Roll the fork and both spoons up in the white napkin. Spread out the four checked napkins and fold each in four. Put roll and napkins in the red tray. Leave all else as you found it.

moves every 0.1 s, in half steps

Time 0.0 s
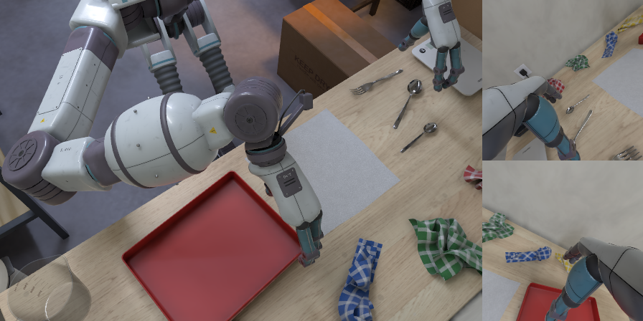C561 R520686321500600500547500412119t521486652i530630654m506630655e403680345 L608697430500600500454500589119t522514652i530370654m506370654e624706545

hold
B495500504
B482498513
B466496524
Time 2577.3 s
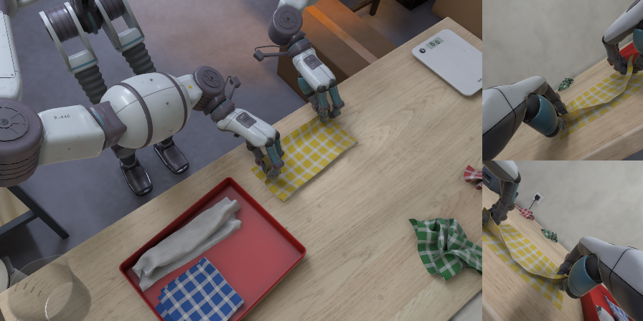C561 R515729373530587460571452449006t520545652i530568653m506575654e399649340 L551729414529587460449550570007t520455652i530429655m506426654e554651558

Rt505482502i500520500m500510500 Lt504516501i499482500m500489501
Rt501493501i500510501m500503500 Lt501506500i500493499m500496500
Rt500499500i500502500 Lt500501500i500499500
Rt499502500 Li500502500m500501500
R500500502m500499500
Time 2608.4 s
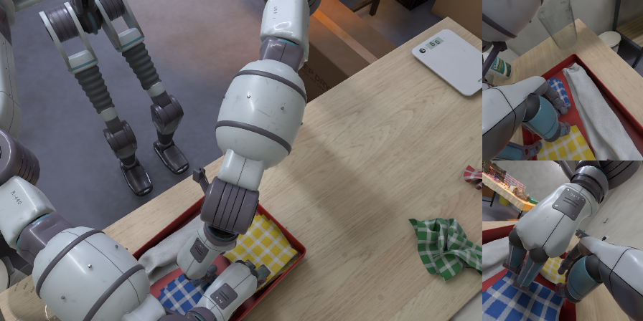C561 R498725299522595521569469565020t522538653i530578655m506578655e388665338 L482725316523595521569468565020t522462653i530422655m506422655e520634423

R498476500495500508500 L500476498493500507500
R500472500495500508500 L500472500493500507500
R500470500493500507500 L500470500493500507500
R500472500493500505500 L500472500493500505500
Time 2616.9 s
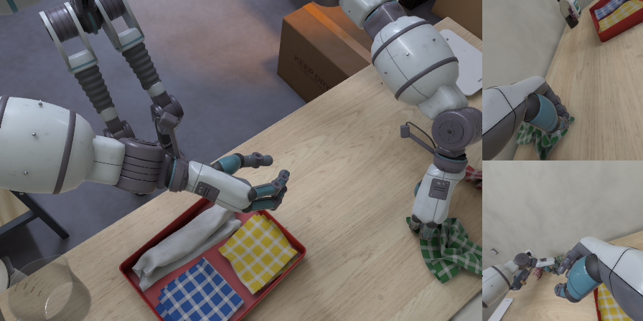C561 R512679343574541554559500419024t521536654i530580655m506580655e355609337 L600732338515599495533500594000t521453655i530436655m506437655e549655460

Lt503476491i499517493m500507496
Lt505465484i498524489m501511494
Lt505462483i498525488m501512494
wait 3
Li499526488
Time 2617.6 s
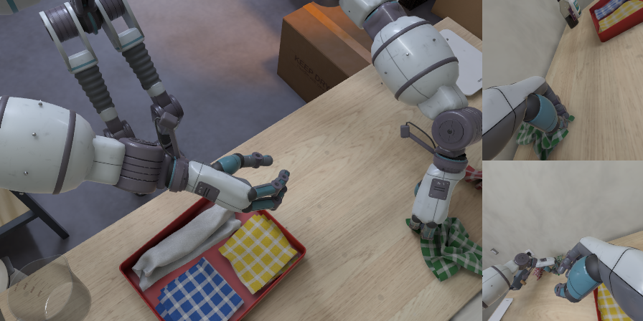C561 R512679343574541554559500419024t521536654i530580655m506580655e355609337 L600732338515599495533500594000t520451654i529437655m505439654e549655460

hold
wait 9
L500476500500498500500
L498450502500496502500
L498420504500494504500
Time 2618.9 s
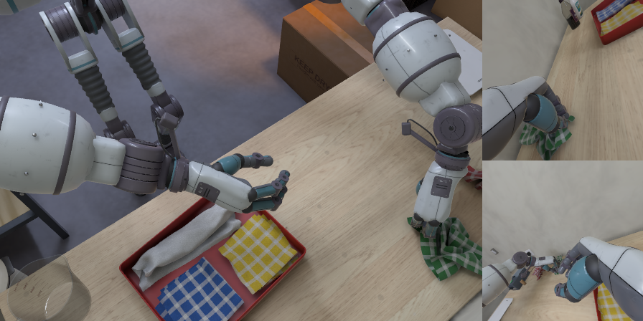C561 R512679343574541554559500419024t521536654i530580655m506580655e355609337 L599727338514599495532500595000t519451654i530437655m505439654e550652461

L497410506501494506500e509446515
L495398506501492506500
L493396505501492506500
L495402508501492506500
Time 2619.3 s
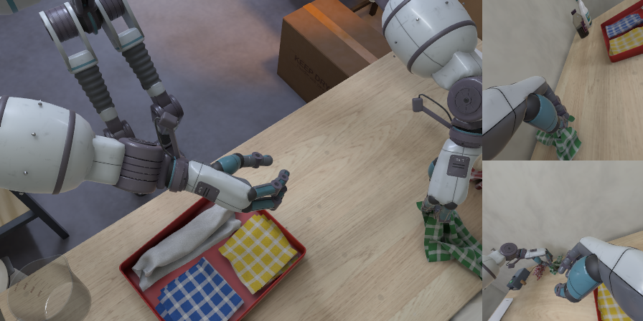C561 R512679343574541554559500419024t521536654i530580655m506580655e355609337 L598706340511599497527500596000t519451654i530437655m505439654e552641465

L493408507501490506500m502510494e504446516
L491410507501490506500e503444514
L487406509501488506500e502444518
L483408510501488506500e502450524
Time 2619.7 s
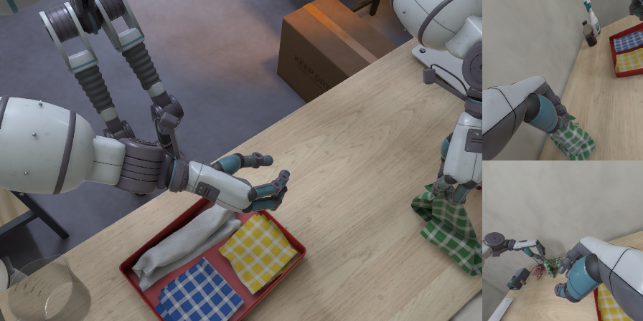C561 R512679343574541554559500419024t521536654i530580655m506580655e355609337 L596687342507600499519500598000t520451654i530437655m506438654e553630469

L481404510501486506500e502446524
L479408512501484506500e500448524
L477408514500484504500e501446528
L474412516500484504500e499444530
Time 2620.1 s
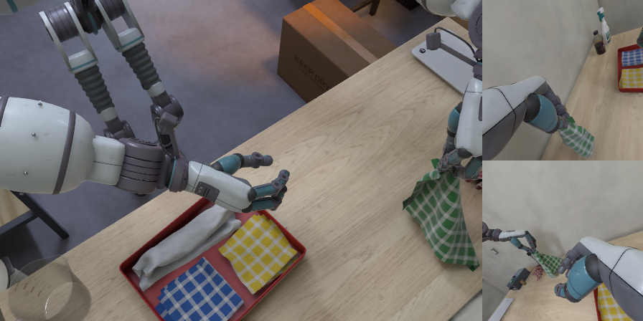C561 R512678343574541554559500419024t521536654i530580655m506580655e355609337 L592668344503600499508500600000t520451654i530437655m506438654e554619475

L472416515502484504500e496448526
L470418517500484504500e495446530
L468426519500482504500
L466432521500482502500
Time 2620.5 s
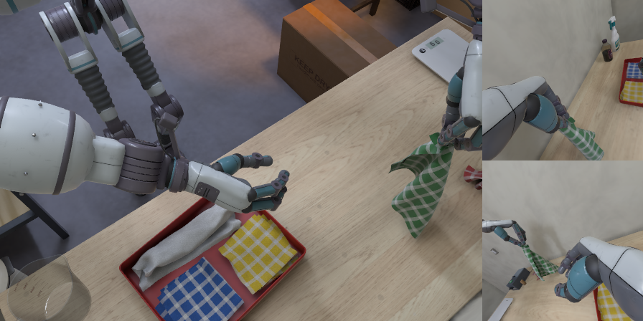C561 R512679343574541554559500419024t521536654i530580655m506580655e355609337 L585651348501600500496500600000t520451654i530437655m506438654e553608482

L460436522500484502500
L451444530502484502500
L440446537500482500500e493450554
L428448543500480500500
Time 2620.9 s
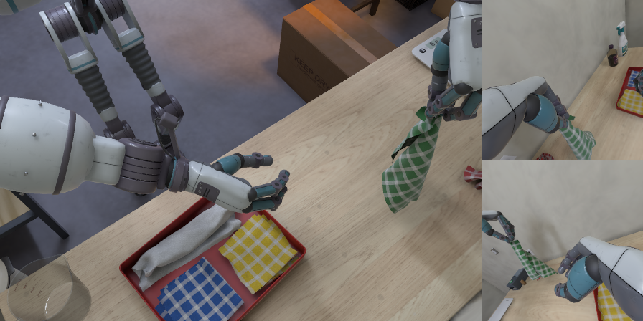C561 R512679343574541554559500419024t521536654i530580655m506580655e355609337 L577640353500600500485500599000t519451654i530437655m506438654e552598491

L419450551500480500500e496466562
L419456553502480502500e505494555
L425462549502482502500e510512543
L438472540502486502500e511520531
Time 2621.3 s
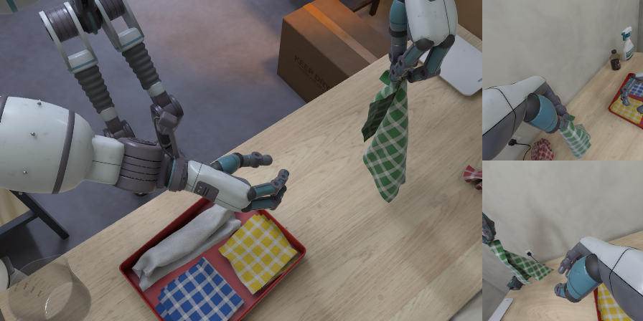C561 R512678343574541554559500419024t521536654i530580655m506580655e355609337 L560630364501600499470501595000t519451654i530437655m506438654e552595503

L453482530502490500500
L474490516
L489496505
hold
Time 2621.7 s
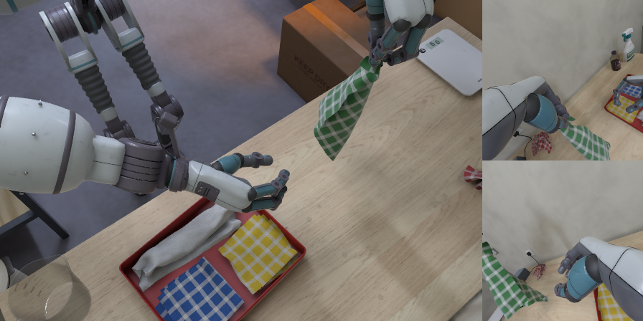C561 R512678343574541554559500419024t521536654i530580655m506580655e355609337 L552626369501600500465501594000t519451654i530437655m506438654e553596506

L502502498500500502500
hold
hold
hold
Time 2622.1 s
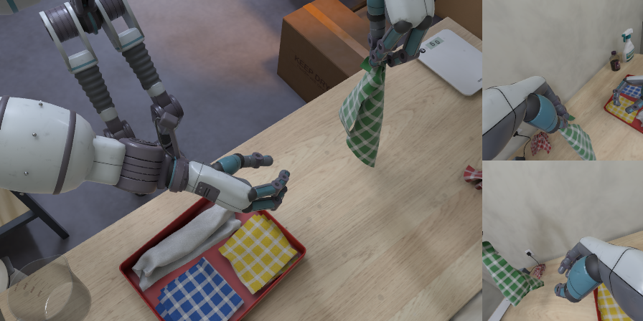C561 R512679343574541554559500419024t521536654i530580655m506580655e355609337 L552627369500600500465500594000t519451654i530437655m506438655e553596506

hold
hold
hold
hold
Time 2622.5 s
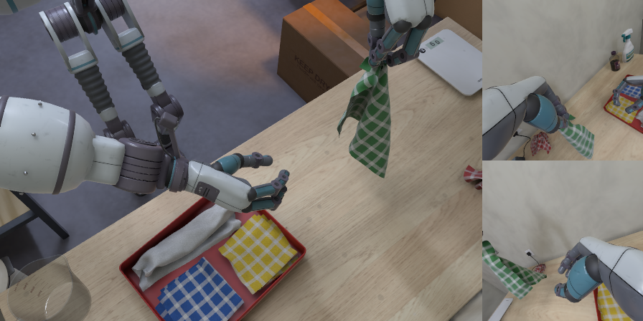C561 R512679343574541554559500419024t521536654i530580655m506580655e355609337 L552627369500600500465500594000t519451654i530437655m506437655e553596506

hold
hold
hold
hold
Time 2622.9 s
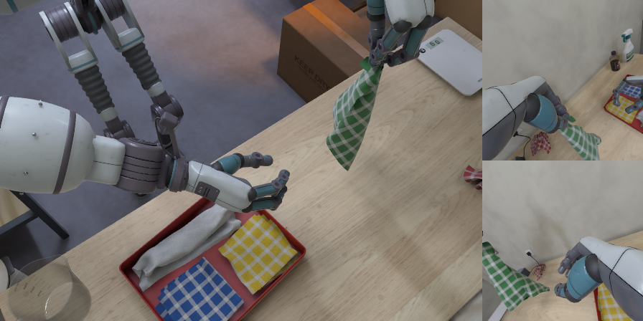C561 R512678343574541554559500419024t521536654i530580655m506580655e355609337 L552627369500600500465500594000t519451654i530438655m506437655e553596506

hold
hold
hold
hold
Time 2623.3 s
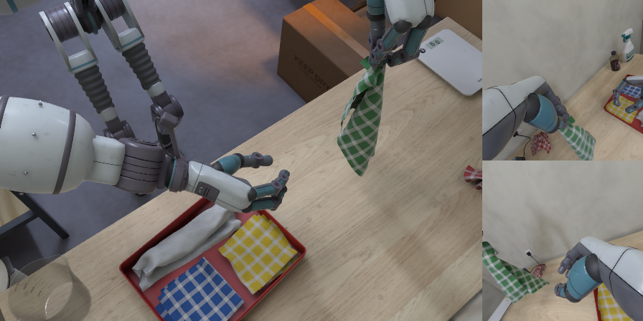C561 R512679343574541554559500419024t521536654i530580655m506580655e355609337 L552627369500600500465500594000t519450654i530439654m506437655e553596506

hold
Li499521490
hold
hold
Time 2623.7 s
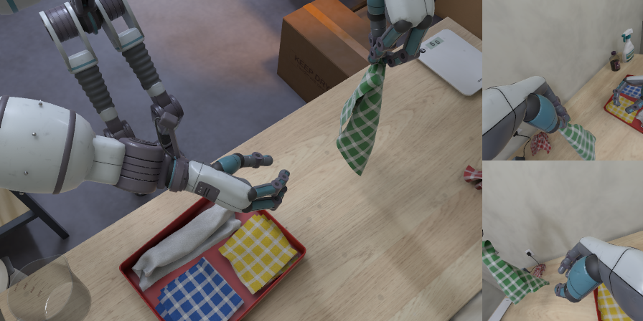C561 R512679343574541554559500419024t521536654i530580655m506580655e355609337 L552627369500600500465500594000t517450653i529443653m506436655e553596506

hold
hold
hold
hold
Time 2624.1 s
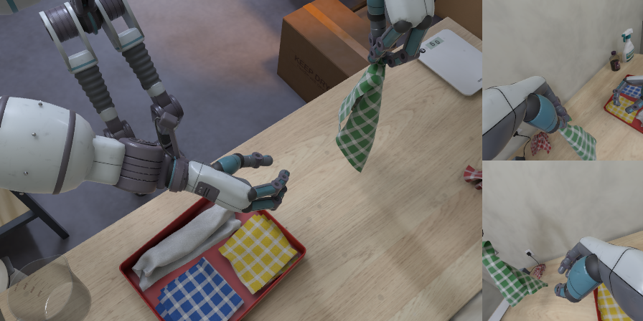C561 R512678343574541554559500419024t521536654i530580655m506580655e355609337 L552627369500600500465500594000t517450653i529443653m506436655e553596506

hold
hold
hold
hold
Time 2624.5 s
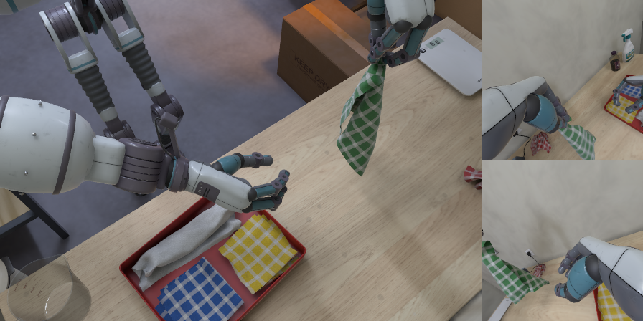C561 R512679343574541554559500419024t521536654i530580655m506580655e355609337 L552627369500600500465500594000t517450653i529443653m506436655e553596506

hold
hold
hold
hold
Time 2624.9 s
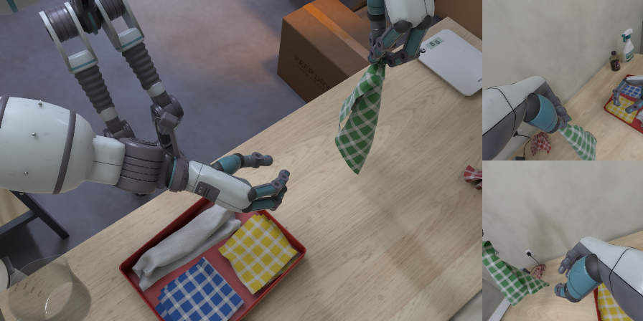C561 R512679343574541554559500419024t521536654i530580655m506580655e355609337 L552627369500600500465500594000t517450653i529443653m506436655e553596506

hold
hold
hold
hold
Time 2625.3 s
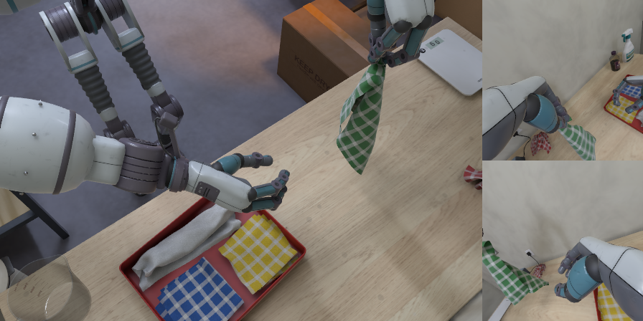C561 R512679343574541554559500419024t521536654i530580655m506580655e355609337 L552627369500600500465500594000t517450653i529443653m506436655e553596506

hold
R504500504 L500498500500504500500
R509502507t500499500i500501500m500501500 L500498500500510500500
R515504511 L500500500500514500500
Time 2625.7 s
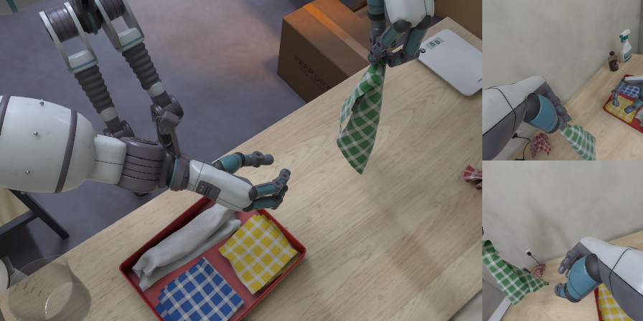C561 R513679344574541554559500419024t521536654i530580655m506580655e356608337 L552626369500600500468500595000t517450653i529443653m506436655e553597506

R519504514 L500502500500518500500
R523504516 L502502500500522500500
R523506516 L502502502500524500500
R524508518 L500500500500526500500
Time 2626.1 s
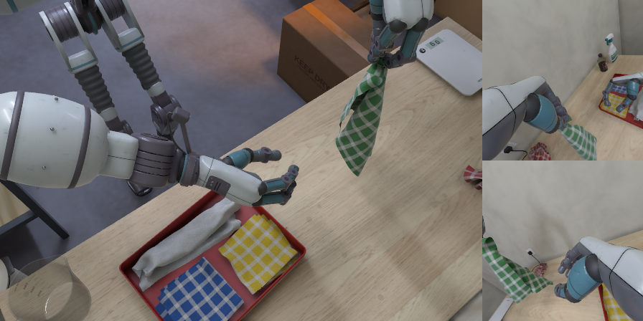C561 R517679346574541554559500419026t521535654i530581655m506581655e362607337 L552627369500600500480500598000t517450653i529443653m506436655e554600506

R524506518 L500500500500526500500
R526506521 L500500500500528500500e503508492
R526506521 L500498500500528500500
R526506521 L498500500500528500500
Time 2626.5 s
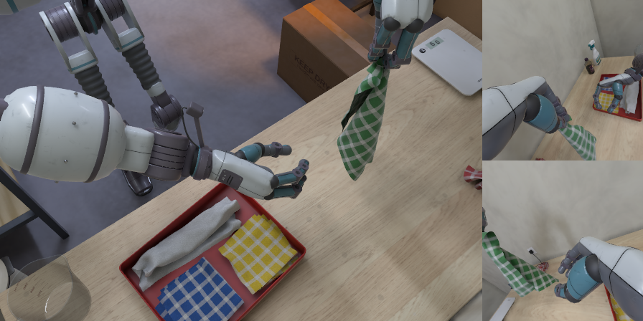C561 R523681351574541554559500419026t521535654i530581655m506581655e369605338 L552626369501600500502500600000t517450653i529443653m506436655e555602505

R526506519 L500502500500526500500
R524506518 L500500500500526502500
R523506516 L500500500502524502500
R521506514 L500500500502520500500
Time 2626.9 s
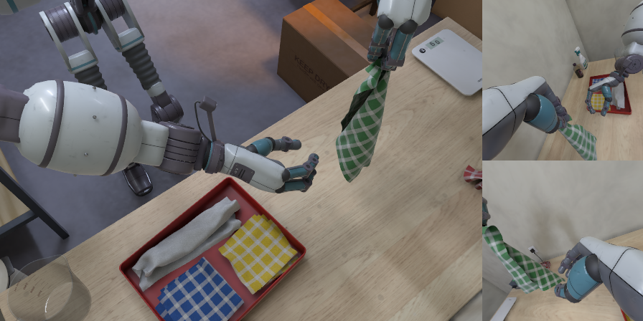C561 R528682354574541554559500419026t521535654i530581655m506581655e376604340 L552626369500600500521500598000t517450653i529443653m506436655e556605502

R517504514 L500500498500518500500
R513502511 L500500498500516500500
R509502509 L500500500500512500500
R506502505
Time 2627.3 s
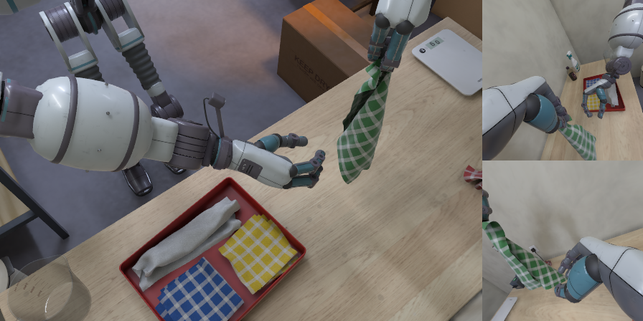C561 R531683357574541554559500419026t521535654i530581655m506581655e380604341 L552626369500600500532500595000t517450653i529443653m506436655e556607500

hold
hold
hold
hold
hold
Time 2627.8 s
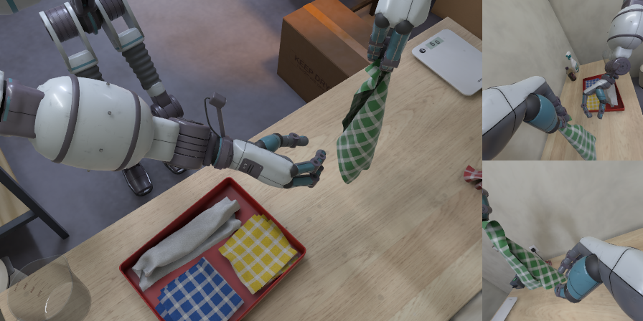C561 R531683357574541554559500419026t521535654i530581655m506581655e380604341 L552626369500600500533500595000t517450653i529443653m506436655e556607500

hold
hold
R507500509t500498500i500502500m500502500
R514502517t500494500i500506500m500506500
R521504528t500492500i500508500m500508500
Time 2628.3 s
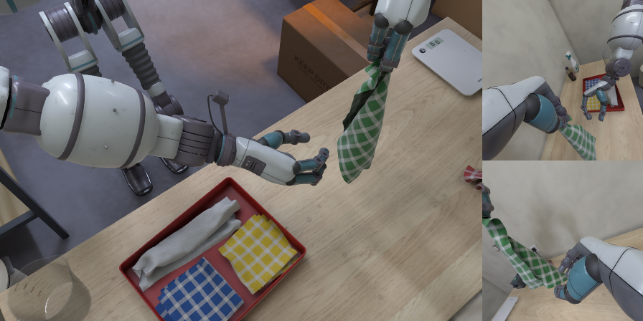C561 R533683359574541554559500419033t521531654i530585655m506585655e382603341 L552626369500600500533500595000t517450653i529443653m506436655e556607499

R525506534
R527506537
R527506535
R521504528
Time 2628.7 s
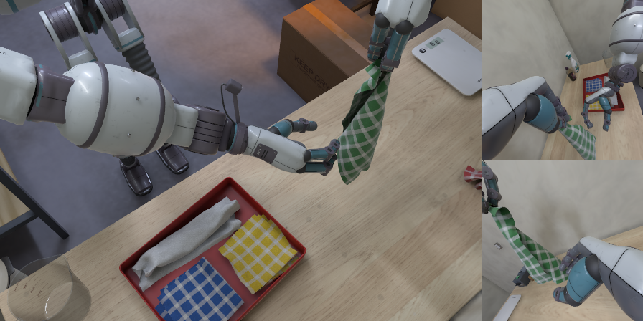C561 R539684367574541554559500419042t521527654i530589655m506590655e390601344 L552626369500600500533500595000t517450653i529443653m506436655e556607500

R516504522
R509502513
hold
hold
hold
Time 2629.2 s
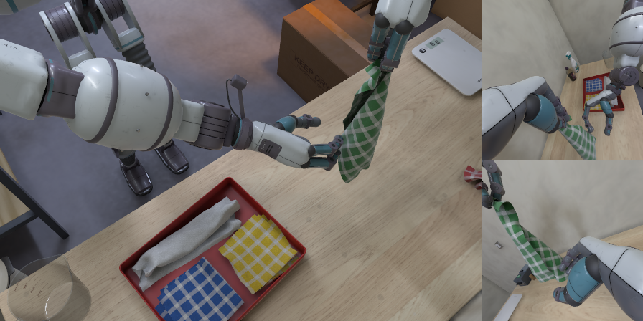C561 R540685369574541554559500419042t521527654i530589655m506590655e394600346 L552626369500600500533500595000t517450653i529443653m506436655e556607499

R504500500
R510500503
R516500503
R520500504
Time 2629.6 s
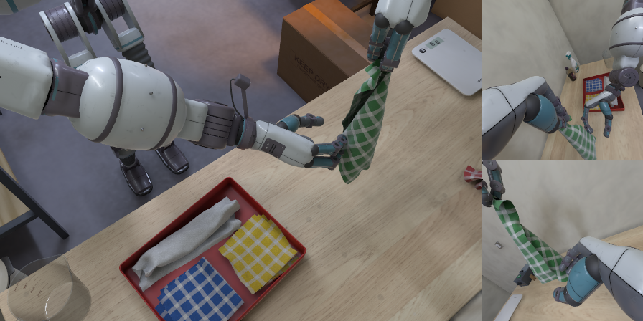C561 R542685369574541554559500419042t521527654i530589655m506590655e395600346 L552626369500600500533500595000t517450653i529443653m506436655e556607500

R524502504
R526502506
R526500506
R526500504
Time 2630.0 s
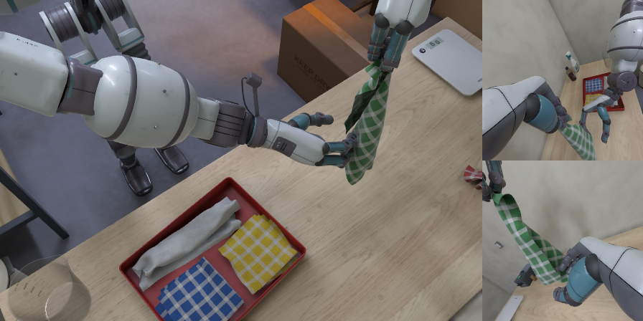C561 R548685370574541554559500419042t521527654i530589655m506590655e400601348 L552626369500600500533500595000t517450653i529443653m506436655e556607499

R526500504
R524500504
R522500504
R520502506
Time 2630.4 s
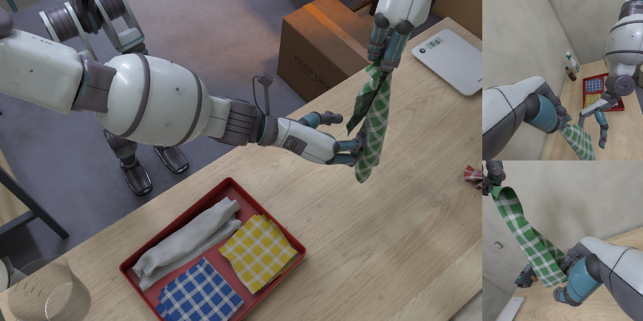C561 R553685371574541554559500419042t521527654i530589655m506590655e404602349 L552626369500600500533500595000t517450653i529443653m506436655e556607500

R516500503
R512500501
hold
hold
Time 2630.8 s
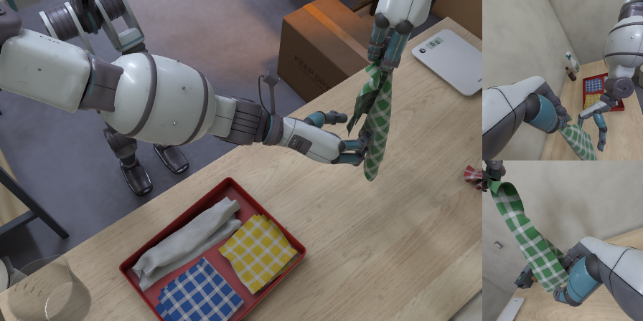C561 R555685371574541554559500419042t521527654i530589655m506590655e407602350 L552626369500600500533500595000t517450653i529443653m506436655e556607500

hold
hold
hold
hold
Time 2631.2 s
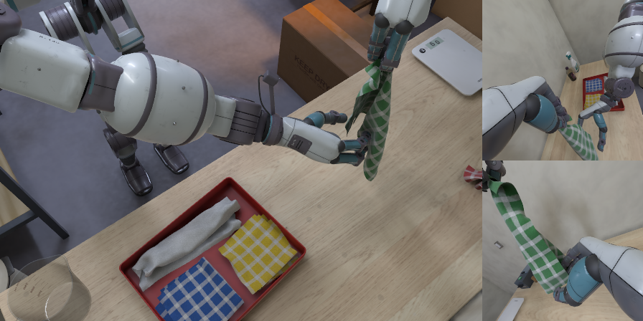C561 R555685371574541554559500419042t521527654i530589655m506590655e407602350 L552626369500600500533500595000t517450653i529443653m506436655e556607500

hold
hold
hold
hold
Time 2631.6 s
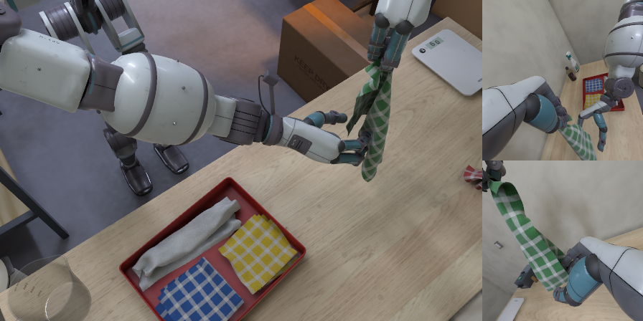C561 R555685371574541554559500419042t521527654i530589655m506590655e407602350 L552626369500600500533500595000t517450653i529443653m506436655e556607500

hold
hold
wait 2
R498498500t500504500i500499500m500499500
Rt500507500i500495500m500495500
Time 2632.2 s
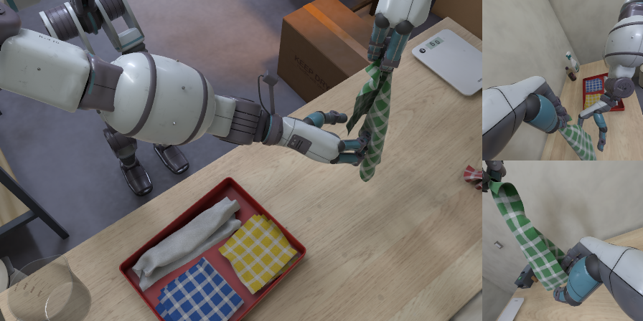C561 R555685371574541554559500419040t521529654i530589655m506589655e407602350 L552626369500600500533500595000t517450653i529443653m506436655e556607500

R496496500t500508500i500494500
R496496498t500506500i500494500m500495500
R494496497t500505500i500494500m500494500
R494496497t500505500i500494500m500495500
